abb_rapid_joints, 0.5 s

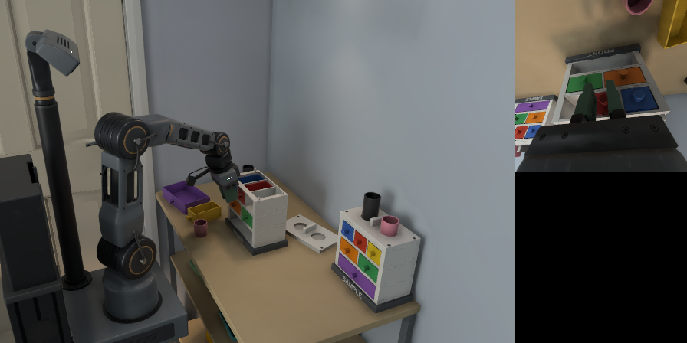R joints -25 -2 119 -9 51 31, 418 143 171, 26 -1 -97, 2 100 0, 20. Torso joints 371. Base. Camera -142 -1053 870, 44 79 -42, 88 -47 2
MoveAbsJ [-25.0,-2.3,118.6,-8.7,50.8,31.1], vmax, fine, tool0;
g_MoveTo 19.6;
Set_torso [370.5];
Set_base [0.0,0.0,0.0];

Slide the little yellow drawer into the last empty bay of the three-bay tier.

MoveAbsJ [-25.6,-3.7,119.8,-8.4,50.8,31.4], vmax, fine, tool0;
g_MoveTo 23.6;
Set_base [0.2,0.0,0.0];
